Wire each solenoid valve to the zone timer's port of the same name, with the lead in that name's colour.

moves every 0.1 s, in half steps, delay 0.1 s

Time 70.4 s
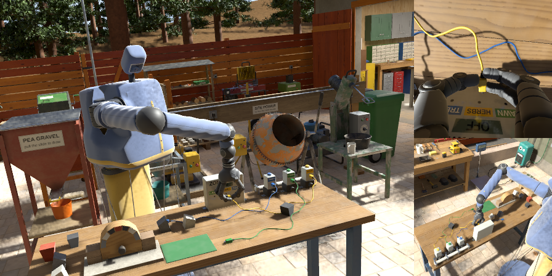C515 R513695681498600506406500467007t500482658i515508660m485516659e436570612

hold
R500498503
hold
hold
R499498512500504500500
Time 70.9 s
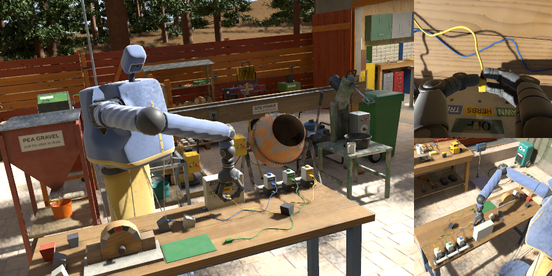C515 R513695681498600507405500468007t500482658i515508660m485516659e436570612

R498498520500510500500
R495498524500512500500
R496498522500510500500
R496498519
R495498516
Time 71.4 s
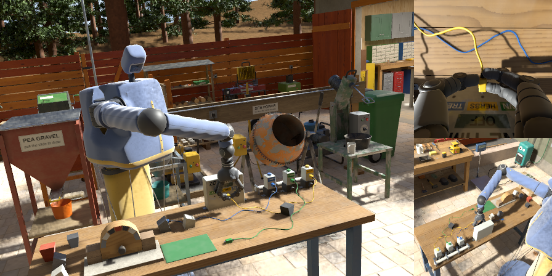C515 R512695685498600507403500475007t500482658i515508660m485516659e437572613

R497498515
R498498513
R495498516
R494498518
R494496525
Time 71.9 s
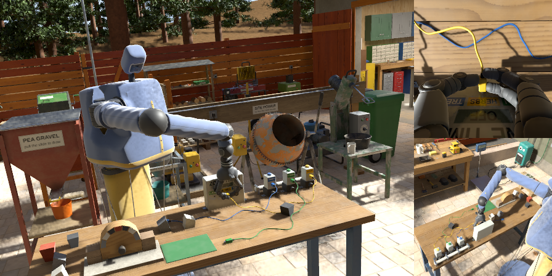C515 R511696688498600507403500475007t500483658i515508660m485516660e438572614

R493496527
R495496524500500500500
R496496519
hold
hold
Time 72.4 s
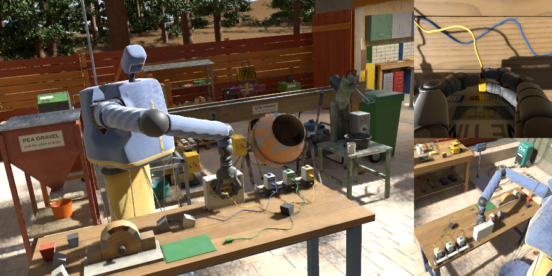C515 R510696690498600508403500474007t500483658i515508660m485516660e439572614

R497496510
R501496506
R500496503
R503496500
Rt500520487i500483490m500482490
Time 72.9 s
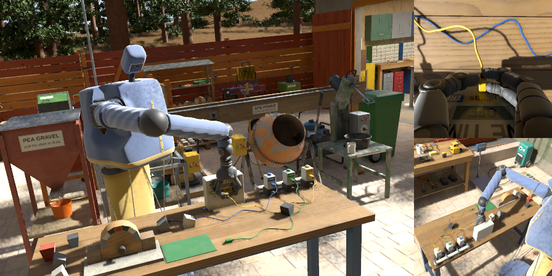C515 R511695690498600508403500474007t500483658i515508660m485516660e438572614

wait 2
R500496503
R499496504t500520488m500482491
Rt500514491i500490493m500487493
R500494503t500504497i500503498m500497497
R502492501t500496500i500512500m500504499
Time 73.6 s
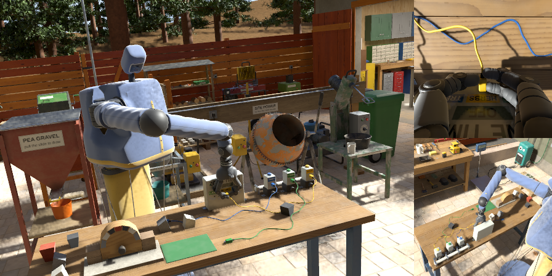C515 R511695690498600507403500474009t500482658i515511659m485517660e438572614

R503488500t500498501i500509501m500501500
R503478490498498499500t500493501i500512501m500505500
R504470481498492496500i500506501m500505500
R505470469495486486500t500497500m500504500
R504474461490480476500m500501500e454472469
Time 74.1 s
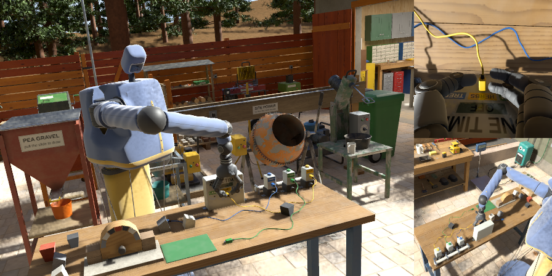C515 R512690685503600505405505469025t500476659i515522660m485523660e434568612

R502478450486474468500
R503480445481472461500
R499486440475472460500
R500488436471472462500
R498492427466470468500
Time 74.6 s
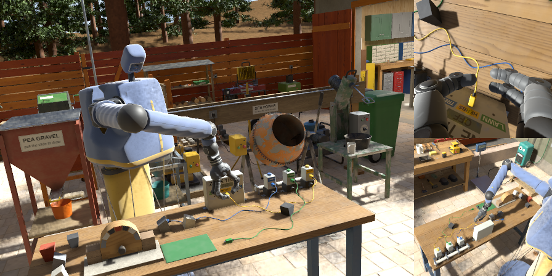C515 R513685668537593491422525442024t500476659i515522660m485523660e416564601

R497496419463470476500e432506468
R495500408462468487500e436496473
R496502396461466499500e440496477
R498506390461464509500e453488483
R496516390465464517500e468488489
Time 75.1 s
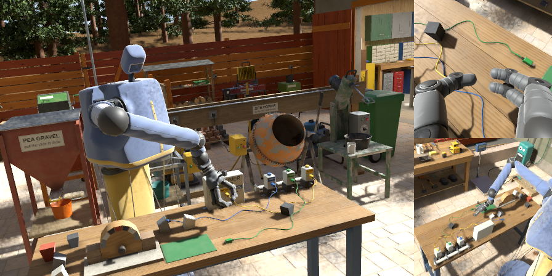C515 R513686640549583475448505415024t500476659i515522660m485523660e401562594

R495518398473466527500e481480496
R494520409484466535500e502478504
R496520423494468542500e516478509
R497522436503470544500e534486515
R499524447510470544500
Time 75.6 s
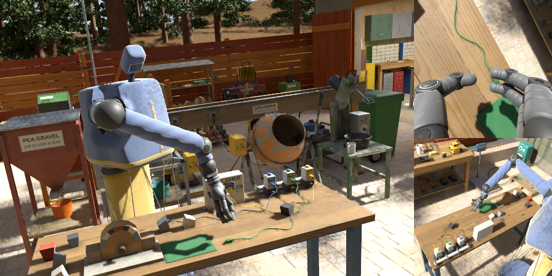C515 R511693616528593478481483403024t500476659i515522660m485523660e403556596

R497524456515472543500
R499524467518474540500
R499524477517476535500
R499524484514478525500
R499522492510482517500
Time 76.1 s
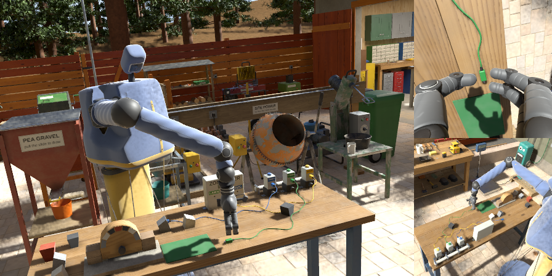C515 R510701607499600496510496401024t500476659i515522660m485523660e418558602

R497522498506488512500
R497520500503494507500
R499510502
hold
hold
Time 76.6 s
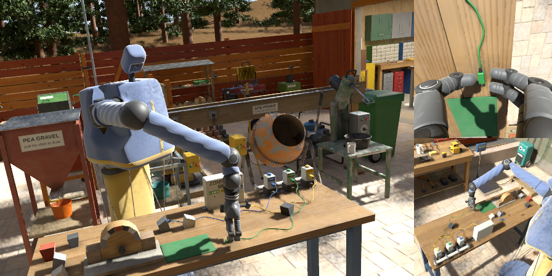C515 R510705606493600499516500401024t500476659i515522660m485523660e422561605

R498502506500496500500
R496508509500492500500
R497514508
R499518504t500502500i500498500m500497500
R500518503t500503499i500498499m500498499
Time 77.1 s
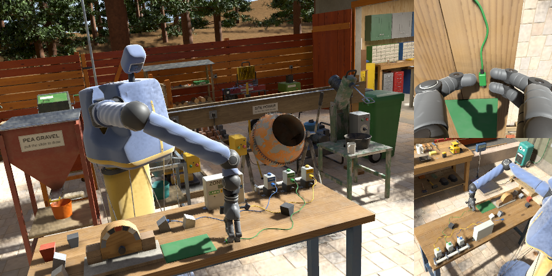C515 R510709607493600499519500402023t500477659i515522660m485522660e423563605

R499516502t500503500i500497500m500497500
R499510502t500504500i500495500m500495500
R500506503
R500502503t500503500i500495500m500495500
R499502504t500498500i500495500m500501500
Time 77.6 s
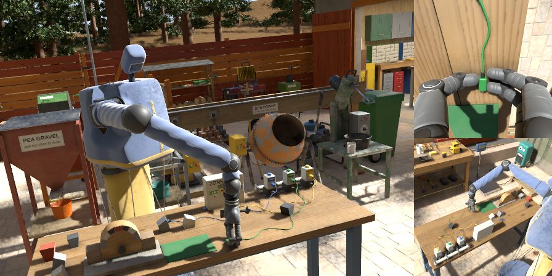C515 R510712607493600499519500402014t500481659i515516660m485517660e424565605

Rm500501500
Ri500496501
Ri500496501
hold
Ri500496501
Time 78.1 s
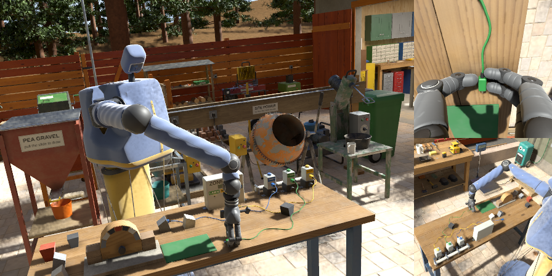C515 R510712607493600499519500402013t500479658i515510659m485518660e424565605

Ri500496501
Rt500504499i500499500m500497499
R498498503t500513494i500493496m500490495
Rt500520489i500488492m500485492
R498494503t500520488i500485491m500483491
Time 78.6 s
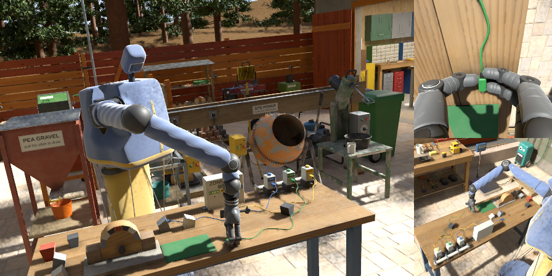C515 R510712607493600499519500402008t500482658i515509659m485516659e424565605

R499488504
R499476504498502499500t500519488
R499464504497506498500i500484491
R497458508493514490500t500520488
R495458516489520482500
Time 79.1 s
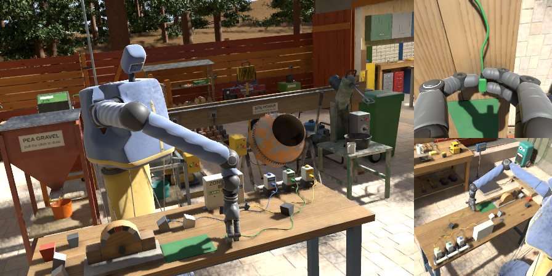C515 R509706607497600496514497401007t500483658i515509659m485516659e419561603

R492458524484524471500
R492458531480528463500
R492462539481528459500
R492466546482528457500
R491470553489528457500e446510478
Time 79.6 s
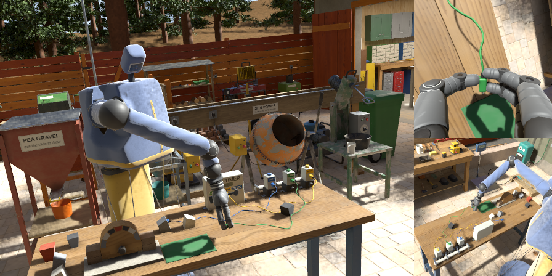C515 R508694617530592475481480404007t500483658i515509659m485516659e402557595

R490472562496530458500e454516481
R486474577507532460500e465526484
R484476590516536465500e478528489
R483482599524536473500
R484488604531536481500
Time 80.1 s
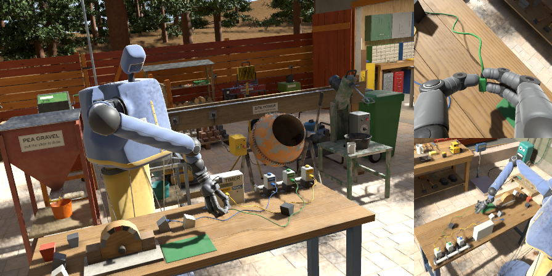C515 R504689637548583472450500414007t500483658i515509659m485516659e396562593

R487494597536536494500
R487500592540534507500
R490502582537530517500e543500516
R490504572536530526500e548492520
R491506563533528533500
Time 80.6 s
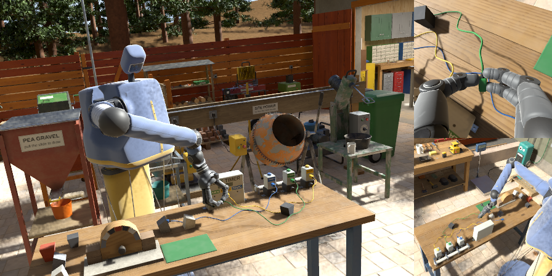C515 R501690661535593488424521438007t500483658i515509659m485516659e407564596

R492508556529528538500
R493510547525526538500
R494510543520524534500
R493512537513520529500
R494512533509518521500
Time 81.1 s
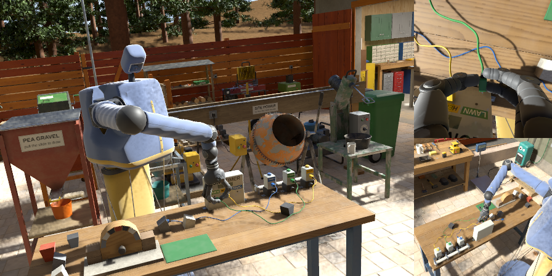C515 R498693674504600504408505462007t500483658i515509659m485516659e421566603

R496508526505512514500
R495506521503506507500
R495504514
hold
hold
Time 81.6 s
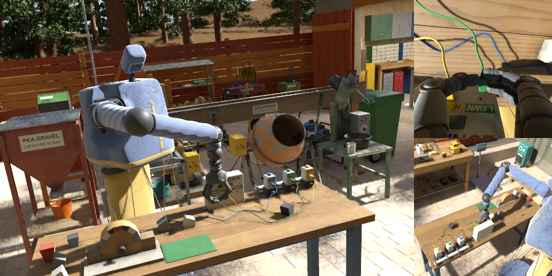C515 R497695678498600507405500467007t500483658i515509659m485516659e425568605

hold
R501498513500504500500
R498498523500508500500
R496498522
R495498516
R497498515
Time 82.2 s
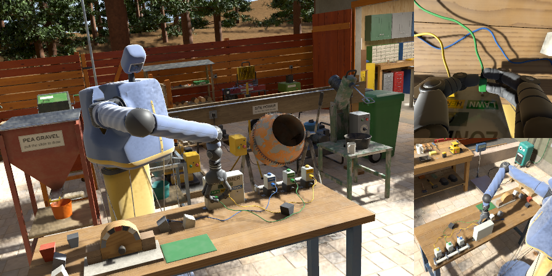C515 R496695681498600507404500471007t500483658i515509659m485516659e426569606

R497498515
R497496515
R494496518
R492496524e508496506
R490496530e510500507
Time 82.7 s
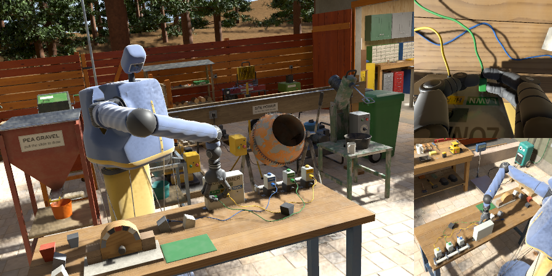C515 R496696684498600507404500471007t500483658i515509659m485516660e428569607

Re505504504
R493498520
Rt500520487i500483491m500483491
hold
hold
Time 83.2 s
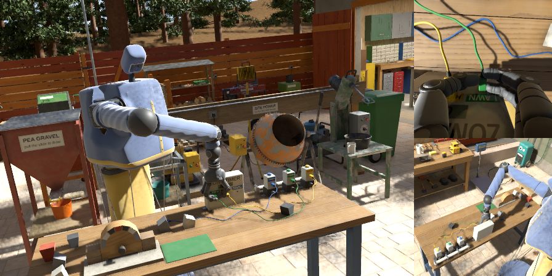C515 R495696685498600507404500471007t500483658i515509659m485516660e428569607

R497496510
R498496506
R500496503
R502498501
R502498501
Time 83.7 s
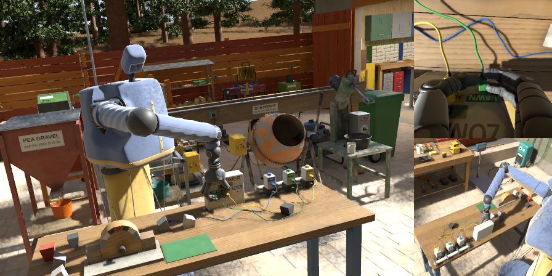C515 R495696685498600507404500470007t500483658i515509659m485516660e428569607

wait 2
R500496503
R499496504
Rt500515491i500490494m500487493
R500494503t500504497i500502498m500497497
R500492503t500496500i500511500m500504499
R501488498t500498501i500509501m500501500
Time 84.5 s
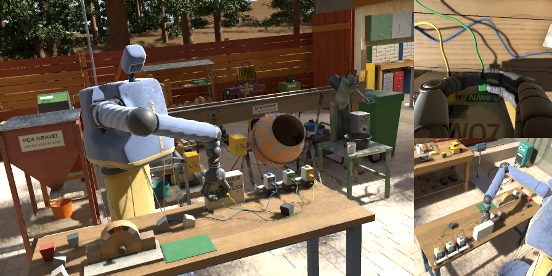C515 R495695685498600507404500471011t500482658i515512659m485518660e428569607

R503478490500498500500t500493500i500512501m500505499
R504470481498496499500i500507501m500505500
R506466467495488489500t500496500i500504500m500504500
R506466457492480480500t500499500m500501500
R500472453487476471500
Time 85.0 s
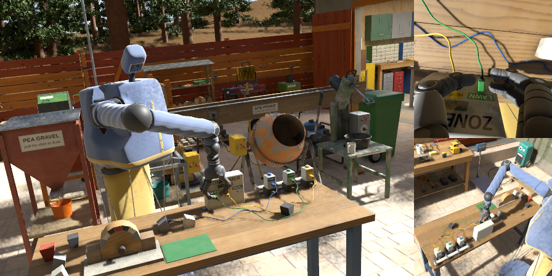C515 R497688677506600504408507462025t500475659i515523660m485523660e421563603

R494480454480474463500t500497500i500503500m500503500
R488486459475474462500t500489500i500512500m500512500e432492468
R482490467473476463500t500486507i500520513m500520513e438502473
R473494473470474466500t500480516i500523517m500523517e440514474
R463496476467472471500t500476516i500525514m500525514
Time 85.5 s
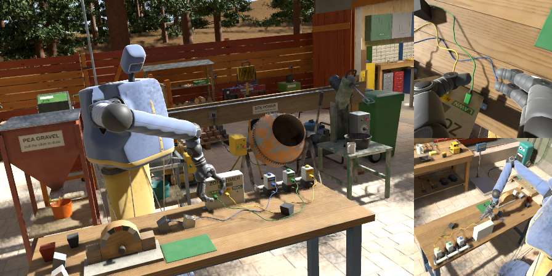C515 R494684665539591487426523437060t500460667i515543672m485543672e404561595

R450498481465470480500t500474510i500524506m500524506
R434500489464468491500t500474503i500523502m500523502
R417504502466464505500t500476500i500522500m500522500
R406508513469462515500m500514500e491490499
R405510522480466525500t500491500
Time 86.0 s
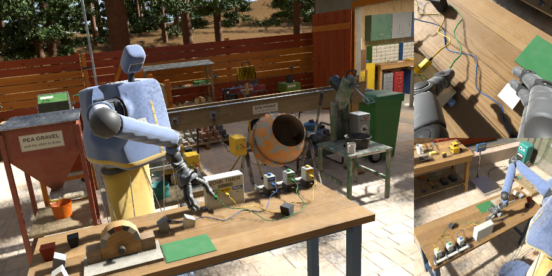C515 R474685662550583475452502412134t500421677i515577678m485577678e396563593

R404510529489468536500
R414510534498470543500t500499500
R420514536504472545500t500501500e496476502
R425514535510474547500
R428516534513476547500
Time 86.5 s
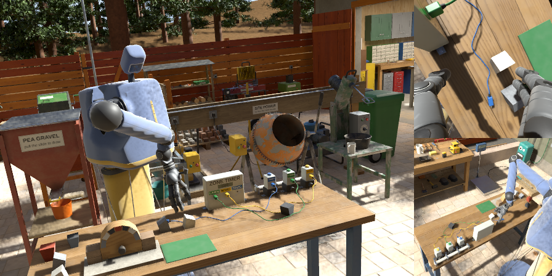C515 R448690671519597487485489402138t500419677i515579678m485579678e398557594

R434518533515478543500
R442522532517480537500
R451524526513482529500e495520494
R458524521510484520500e497520498
R468522516506490512500e495522496
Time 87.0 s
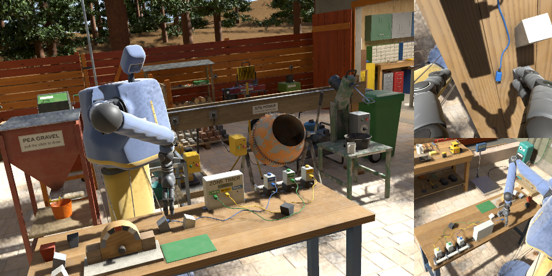C515 R434697678496600498504499400138t500419677i515579678m485579678e398560594

R480518510e490520493
R491508506
hold
hold
R504506505500504500500t500496500i500504500m500504500
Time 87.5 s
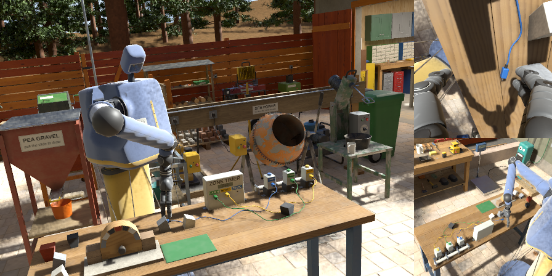C515 R431699679494600499505500400138t500419677i515579678m485579678e399563593

R505514506500508500500t500494500i500506500m500506500
R504518505
R501520506500502500500t500501500i500500501m500499500
R499516504t500502500i500498500m500498500
R500512503i500498500
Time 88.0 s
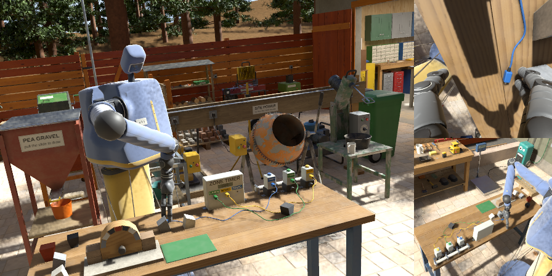C515 R432704679493600500501500400146t500416677i515584678m485583678e400568593

hold
hold
Rt500503500i500496500m500496500
Rt500511500i500488500m500488500
Rt500511500i500488500m500488500
Rt500509500i500488500m500489500
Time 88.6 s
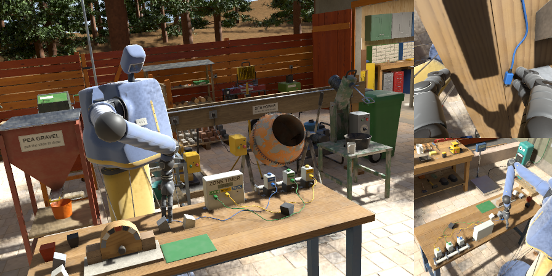C515 R432705679493600500501500400130t500423677i515575678m485575678e400568593

Rt500505500i500488500m500488500
Rt500505500i500488500m500488500
Rt500506500i500488500m500488500
Rt500508500i500488500m500488500
Rt500509500i500489500m500488500
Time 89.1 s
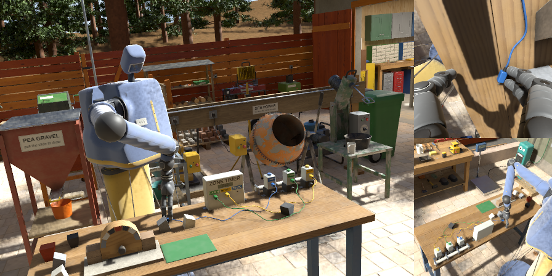C515 R432705679493600500501500400102t500433677i515557678m485557678e400568593

Rt500509500i500495500m500495500
Rt500509500i500496500m500496500
Rt500509500
Rt500498500i500499500m500499500
Rt500506499i500492499m500492499
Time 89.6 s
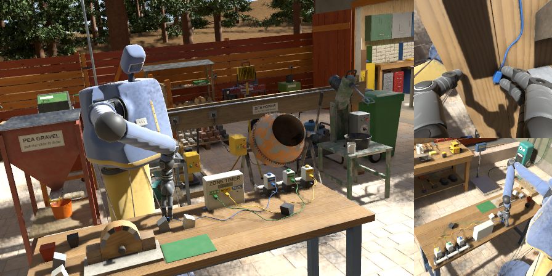C515 R432705679493600500501500400080t500447677i515548678m485549678e400568593

Rt500503500i500499500m500499500
Rt500504500
Rt500504499i500497498m500497498
R498500503t500515498i500488497m500487497
R498504503t500505496i500496493m500496493
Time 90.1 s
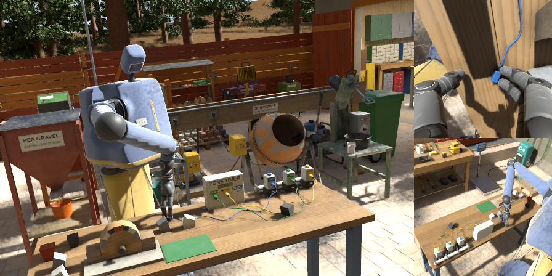C515 R432705679493600500501500400070t500451676i515544677m485544677e400569593

R500508503t500503493i500499493m500499493
R500512503t500500492i500501493m500502493
R500514503t500502493i500498493m500498493
R500514503t500505492i500497493m500497493
R500510507t500509491i500496493m500501500
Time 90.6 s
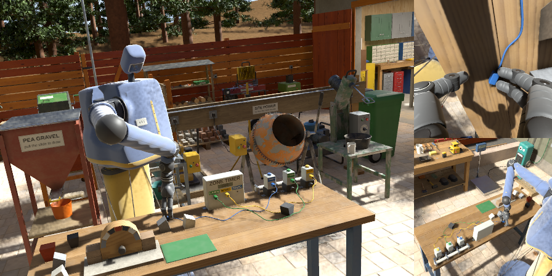C515 R432709679493600500501500400056t500460666i515537666m485538666e401572593

R499506512t500509493i500501500m500503503
R501504513t500506497
R501500513t500504499
Rt500496505i500496498m500495498
Ri500494497
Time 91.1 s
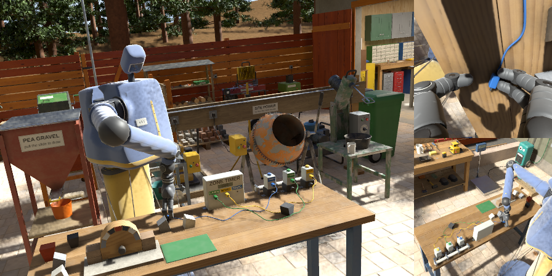C515 R432710681494600500501500400047t500470658i515538663m485540668e403573594

Rt500500499i500489496m500490492
Rt500504495
hold
Rt500505498i500494499m500494498
Rt500502501i500499501m500497501
